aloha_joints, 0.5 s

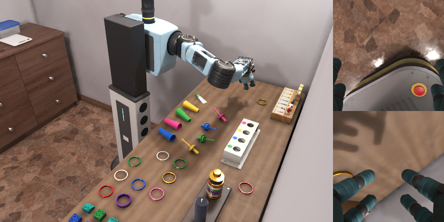R joints 90 118 -107 131 77 -40 -46, 390 -415 893, 59 14 -80, 35 84 41, 32, tips 19 -24 131, 19 24 131, -19 24 131, -19 -24 131. L joints 28 26 -122 65 -149 43 59, 144 252 429, -8 23 -97, 82 -54 -19, 112, tips 19 66 131, 19 -66 131, -19 -66 131, -19 66 131. Torso joints 663. Base. Camera -891 -974 1665, 60 54 -59, 67 -74 0
[0.480, 0.457, -2.128, 1.136, -2.603, 0.758, 1.028, 1.00, 0.019, 0.066, 0.131, 0.019, -0.066, 0.131, -0.019, -0.066, 0.131, -0.019, 0.066, 0.131, 1.569, 2.056, -1.873, 2.285, 1.348, -0.690, -0.796, 0.28, 0.019, -0.024, 0.131, 0.019, 0.024, 0.131, -0.019, 0.024, 0.131, -0.019, -0.024, 0.131, 0.663, 0.000, 0.000, 0.000]

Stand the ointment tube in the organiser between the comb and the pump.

[0.478, 0.454, -2.128, 1.129, -2.602, 0.754, 1.026, 1.00, 0.019, 0.066, 0.131, 0.019, -0.066, 0.131, -0.019, -0.066, 0.131, -0.019, 0.066, 0.131, 1.586, 2.126, -1.932, 2.326, 1.660, -0.696, -0.712, 0.28, 0.019, -0.024, 0.131, 0.019, 0.024, 0.131, -0.019, 0.024, 0.131, -0.019, -0.025, 0.131, 0.664, 0.000, 0.000, 0.000]
